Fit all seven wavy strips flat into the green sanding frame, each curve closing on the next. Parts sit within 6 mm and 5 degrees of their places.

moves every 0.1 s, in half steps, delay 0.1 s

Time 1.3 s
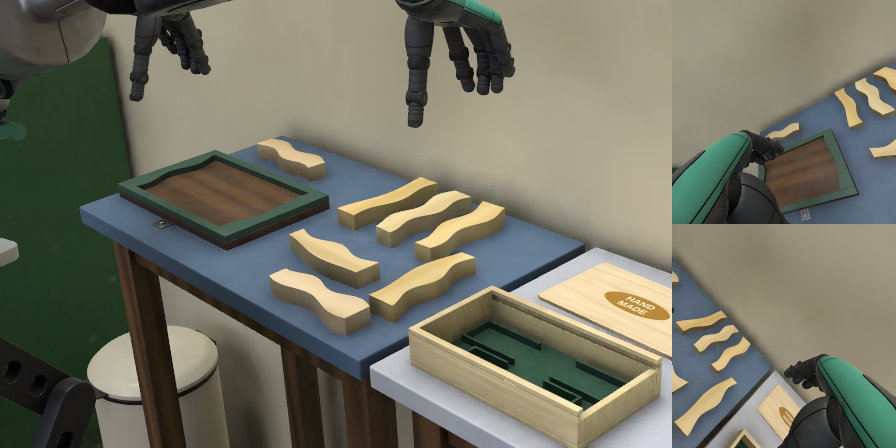C525 R521597528499600500557501582096t515488623i521606624m504606625r487607622l472604602e477533431 L440604591501600499442500419096t515512623i521394624m504394625r487393622l472396602e367616568

hold
B500500496
B502498487
B504497475
B505495462
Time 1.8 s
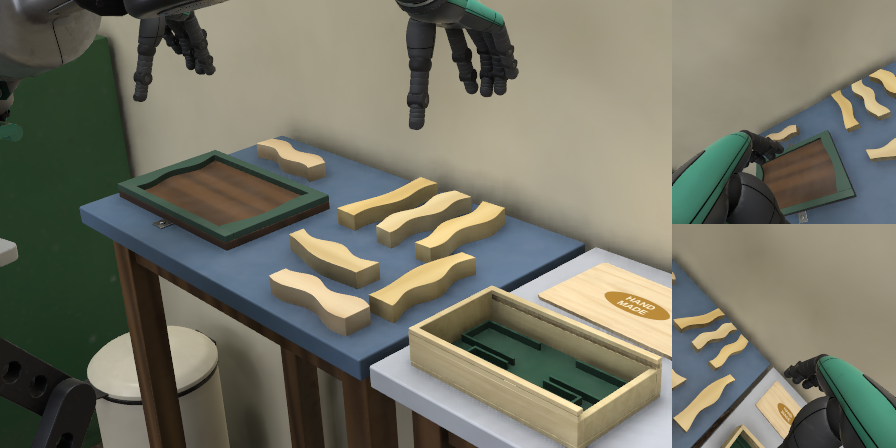C525 R523596523499600500560500580096t515488623i521606624m504606625r487607622l472604602e475533427 L444603588501600499439500421096t515512623i521394624m504394625r487393622l472396602e371616569

B506494451
R501500498 B508492441
B509491433
B510490427
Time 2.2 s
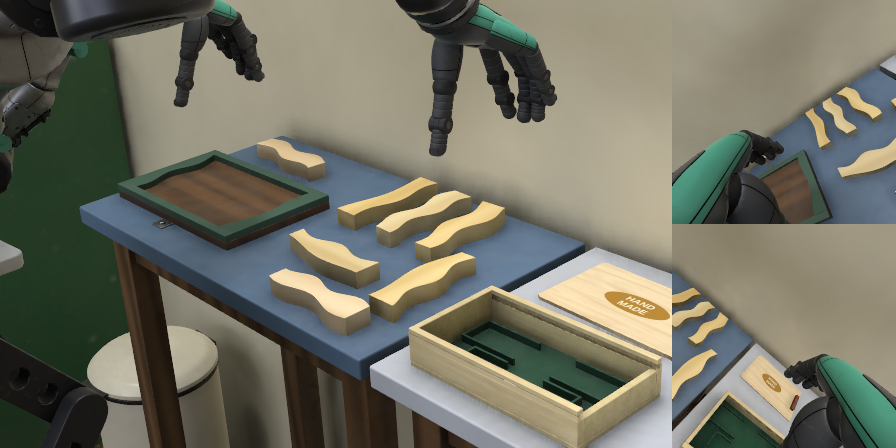C525 R528597502499600500571501570096t515488623i521606624m504606625r487607622l472604602e468533417 L459604579501600499428500430096t515512623i521394624m504394625r487393622l472396602e381616569

B510490423
B510490422
B510490423
B510491426
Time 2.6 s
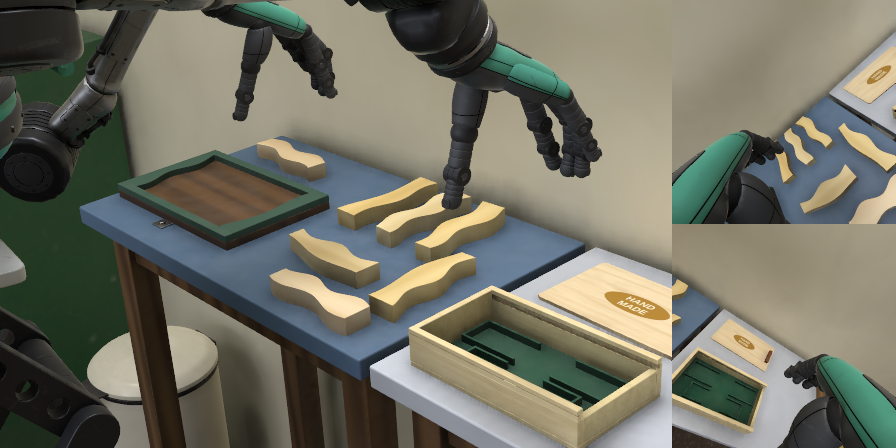C525 R530597469499600500585501553096t515488623i521606624m504606625r487607622l472604602e452533399 L480604559500600499415500448096t515512623i521394624m504394625r487393622l472396602e402616567

B509491432
B507492441
B506493450
B505495461
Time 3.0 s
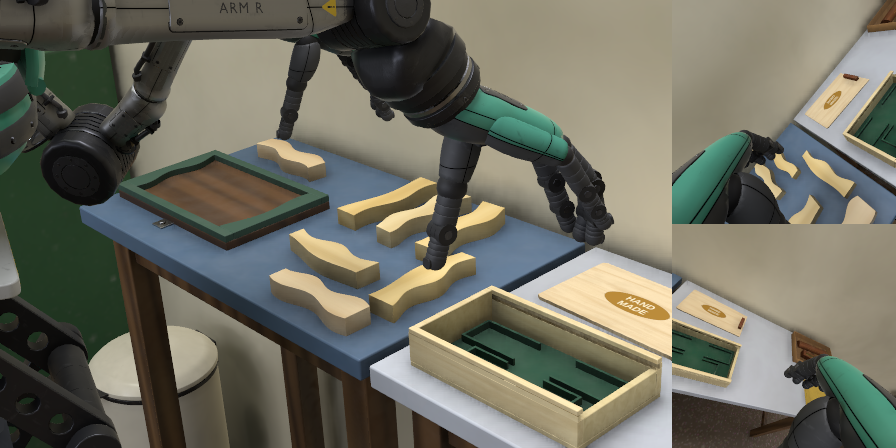C525 R525597439499600501594501534096t515488623i521606624m504606625r487607622l472604602e432533385 L495604537500600499406500467096t515512623i521394624m504394625r487393622l472396602e422616560

B504497474
B502499487
hold
hold
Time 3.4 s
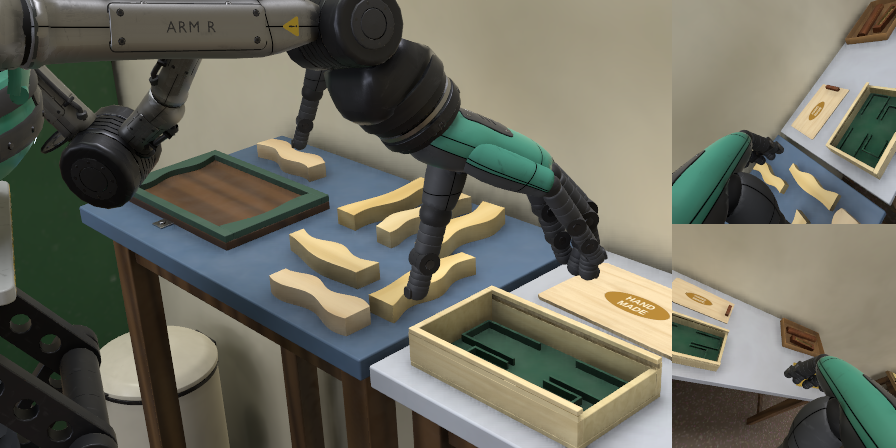C525 R522597432499600500596501529096t515488623i521606624m504606625r487607622l472604602e427533383 L497604531500600499404500472096t515512623i521394624m504394625r487393622l472396602e426616559

hold
hold
hold
hold
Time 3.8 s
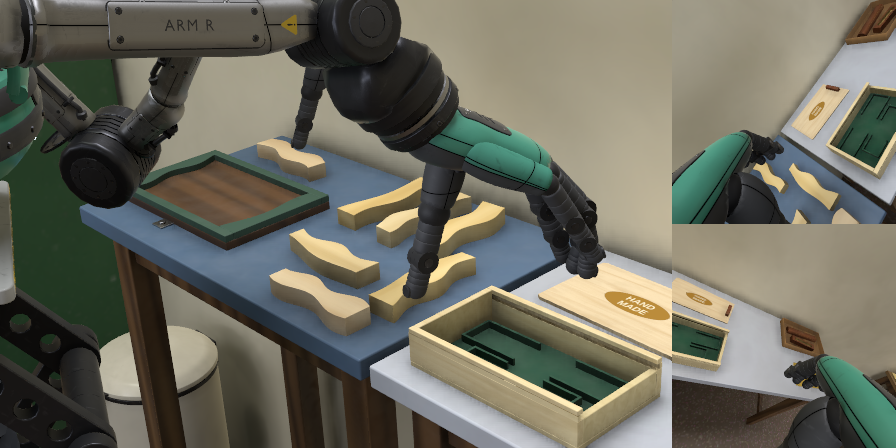C525 R522597432499600500596501529096t515488623i521606624m504606625r487607622l472604602e427533383 L497604531500600499404500472096t515512623i521394624m504394625r487393622l472396602e426616559

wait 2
Lr500504501
Li501500500m501500500r500524499l501512505
Li502500500m502500500r501558481l504543504
Lr502560455l507563481
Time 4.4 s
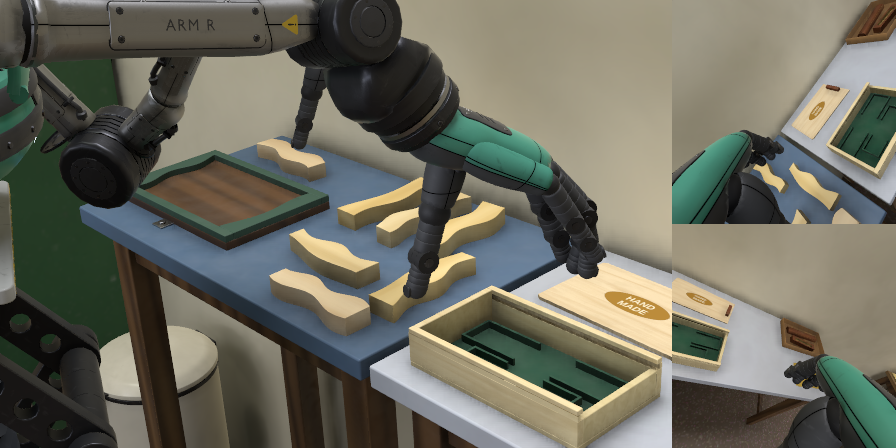C525 R522597432499600500596501529096t515488623i521606624m504606625r487607622l472604602e427533383 L497604531500600499404500472096t515512623i521394624m504394625r487400622l472398603e426616559

Li502500500r503539449l506551456
Ll503524456
Ll500502475
Lr500500498l500500494
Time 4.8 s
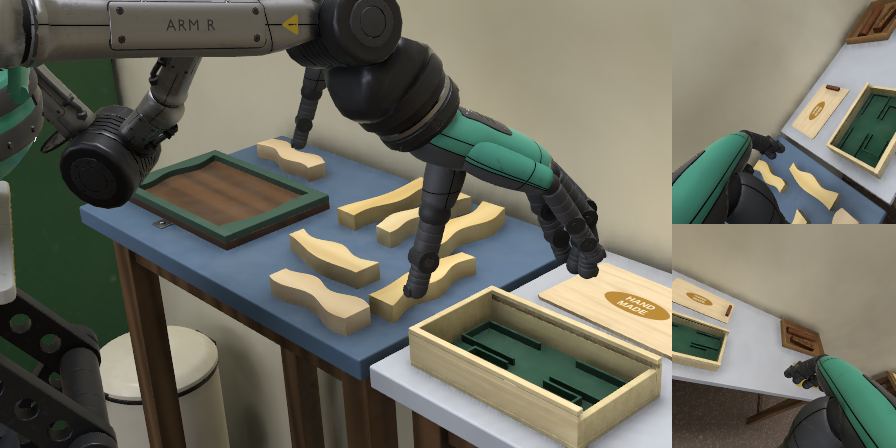C525 R522597432499600500596501529096t515488623i521606624m504606625r487607622l472604602e427533383 L497604531500600499404500472096t515512623i524395624m506394625r490460572l479463569e426616559

L502500501500504500500t500497501i500507501m500504500r500500497l500499497
L506500506500512500500t500491501i500512501m500509500r500500497e504496525
L511506513500528500500t500489501i500514501m500512500e503494555
L519524523500550500500t500489500i500512500m500512500e493492588
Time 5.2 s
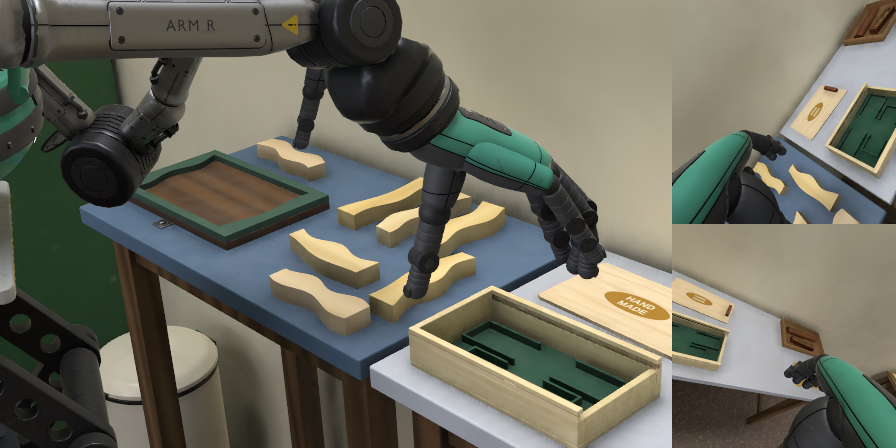C525 R522597432499600500596501529096t515488623i521606624m504606625r487607622l472604602e427533383 L498604532500600499403500475094t515509624i524402625m506398625r490460567l478461561e426616561

L526548531500566500500t500489500i500504500m500512500e479490612
L532576537498574499500t500494500i500504500m500505500e462494605
L534602541498578499500t500493500i500503500m500505500
L534628541497580498500t500494500i500503500m500502500r500500499l501500499
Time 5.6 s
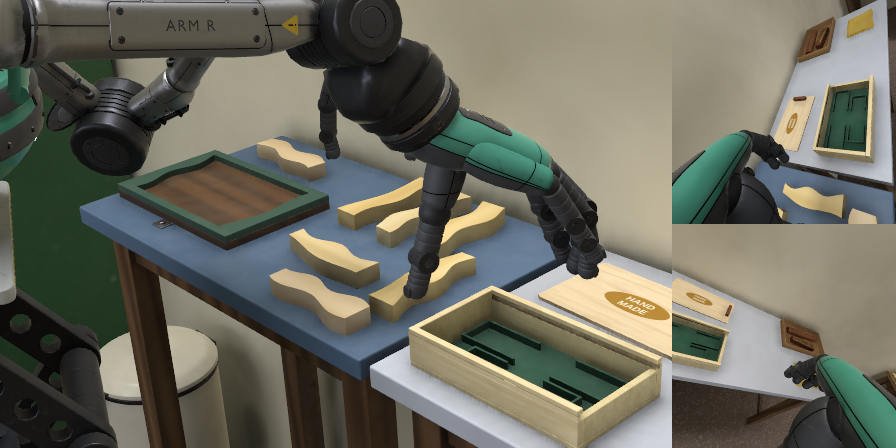C525 R522597432499600500596501529096t515488623i521606624m504606625r487607622l472604602e427533383 L504616538500600500403500526068t515495624i524412626m506412625r490460566l478461560e420614584

L535636539497580498500t500499500i500499500m500501500
L533622538497576498500t500496500i500502500m500502500
L529596533498568496500t499500500i500501500
L520564525498550496500
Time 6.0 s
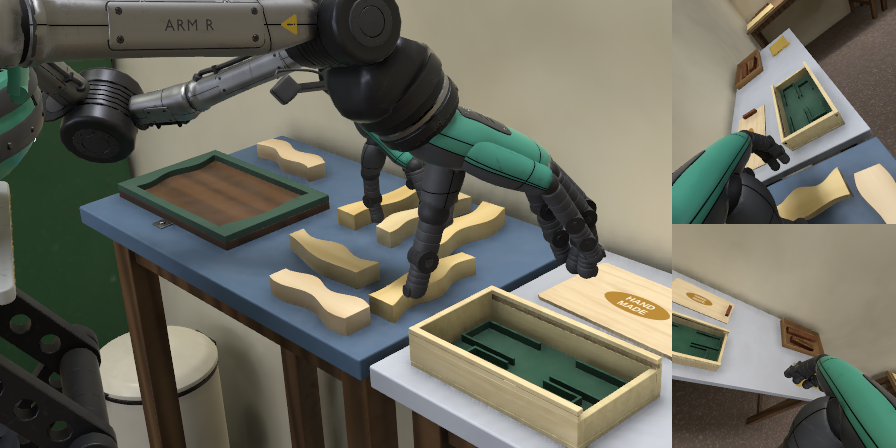C525 R522597432499600500596500529096t515488623i521606624m504606625r487607622l472604602e427533383 L510640545500600499428500570063t515492624i524414626m506414625r490460566l479461559e419613589

L511538513498532499500t500501500
L502516504
L500504500501504498500
hold
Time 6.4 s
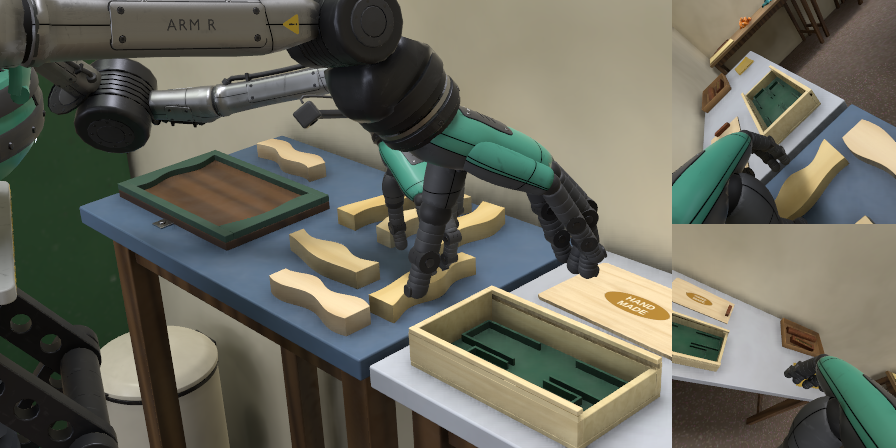C525 R522597432499600500596501529096t515488623i521606624m504606625r487607622l472604602e427533383 L513649548500600498449502586061t515491624i524415626m506415625r490460566l479461559e423610589

hold
L499508497t500496500i500503500m500504500
L501516494499502502500t500495500i500504500m500505500
L502526489t500495500i500504500m500505500
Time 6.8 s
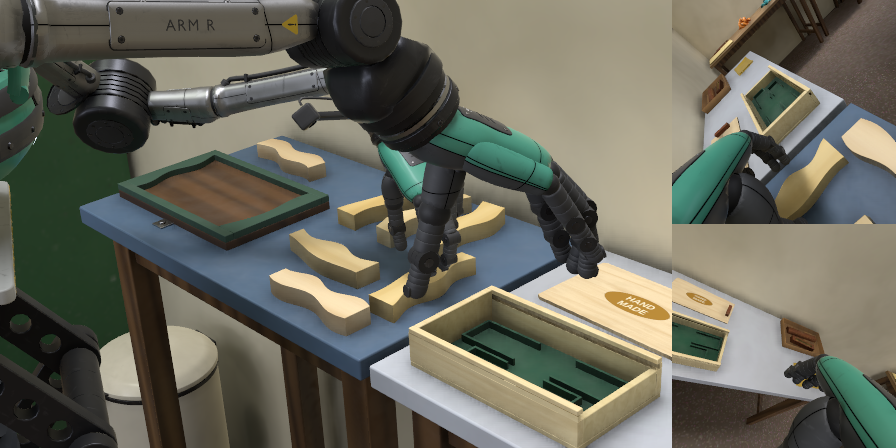C525 R522597432499600500596501529096t515488623i521606624m504606625r487607622l472604602e427533383 L513650548501600499449502586060t515491624i524415626m506416625r490460566l479461559e422611588

L502528492t500496500i500505500m500505500
L500526496t500496500i500505500m500505500
L501518498t500496500i500505500m500505500
L500508500t500496500i500506500m500505500
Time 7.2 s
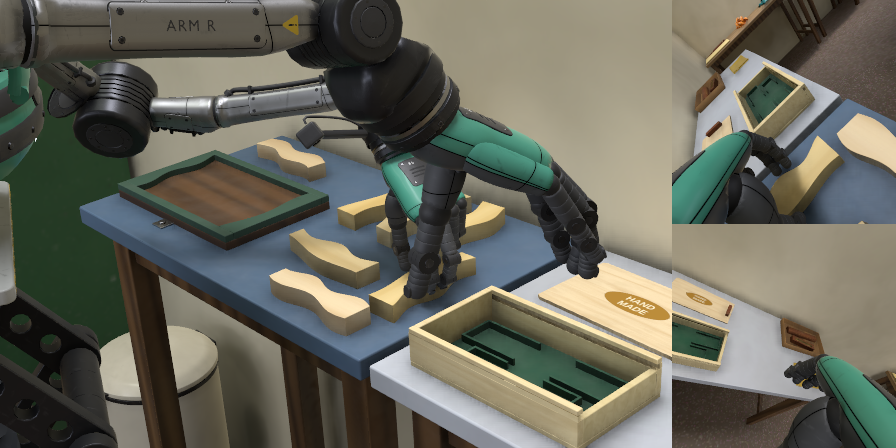C525 R522597432499600500596501529096t515488623i521606624m504606625r487607622l472604602e427533383 L514656547500600498450501587048t515485624i524422626m506422625r490460566l479461559e423611586

Lt500496500i500506500m500505500
Lt500496500i500506500m501505500
Lt499500500i500506500m501500500
L500498500t500496499i500503499m500502499
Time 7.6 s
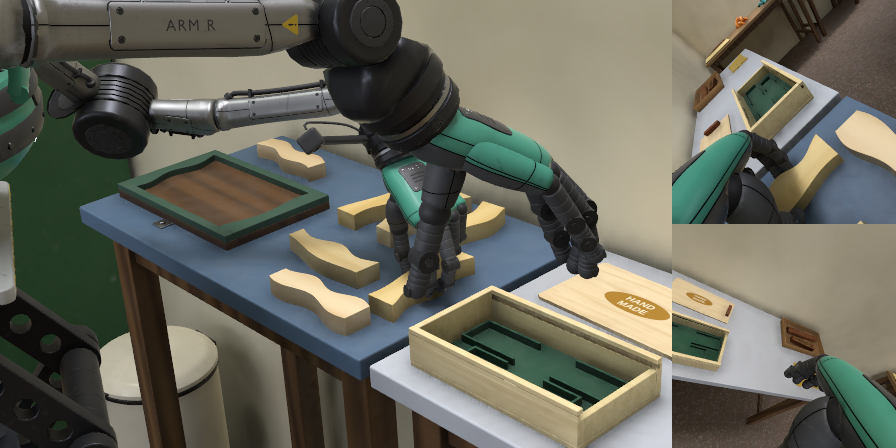C525 R522597432499600500596501529096t515488623i521606624m504606625r487607622l472604602e427533383 L514657547500600498450502587039t515482624i524428626m506427626r490460566l479461559e423612586

L500486500t501488498i499505499m500505498r500499498l500500498
L500472500t502480496i499507498m499509497r500500497
L499456502t501485497i499505498m500507498r500500497l501500497
L495448504500494500500i499507498m500508498r500500497
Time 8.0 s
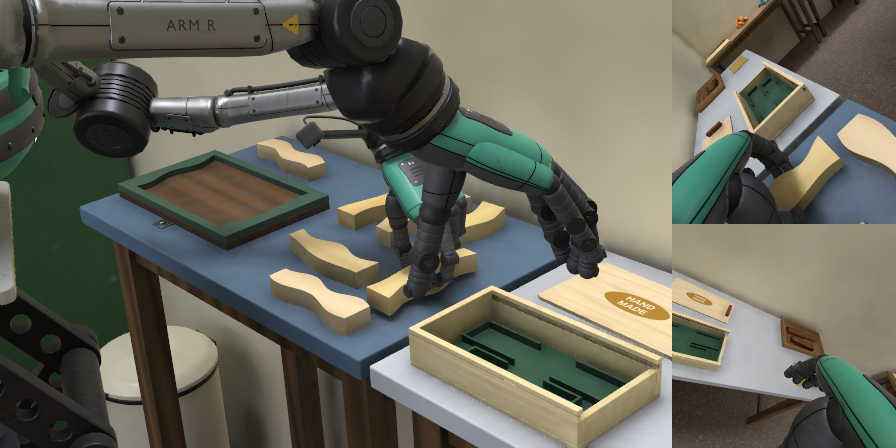C525 R522597432499600500596501529096t515488623i521606624m504606625r487607622l472604602e427533383 L514654547500600498450502587036t515480624i524429625m506428625r490460564l479461558e423611587

L490456510500482500500t501484497i499508498m500509498r500500497l501499498
L482472519500468500500t501482496i499509498m500510497r500500497l500500498
L473488531501450498500t502480496i499510498m499511497r500500497l500500498
L465496540501436498500l500500498
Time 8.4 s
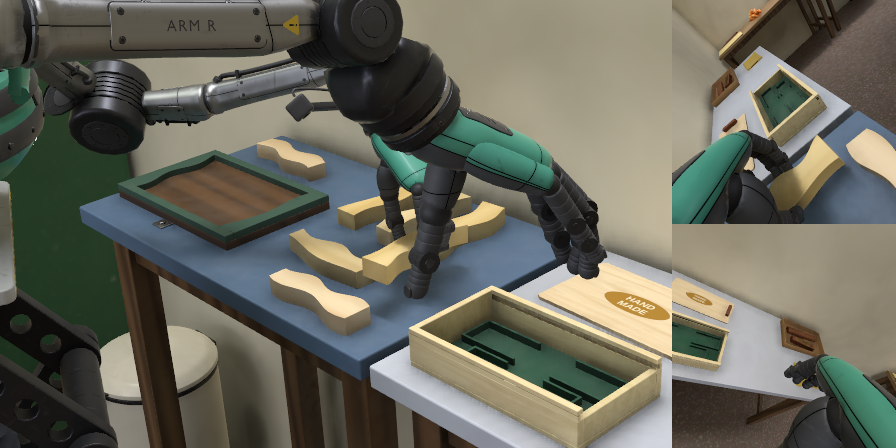C525 R522597432499600500596501529096t515488623i521606624m504606625r487607622l472604602e427533383 L512646549501600499439502580036t515480624i524430625m506428625r490460561l479460555e419612590

L455500550501422498500r500499497l500499498e414532508
L448500558503410499500l500499498e411534494
L442500564504404500500e416532486
L438498568504404500500e426528476
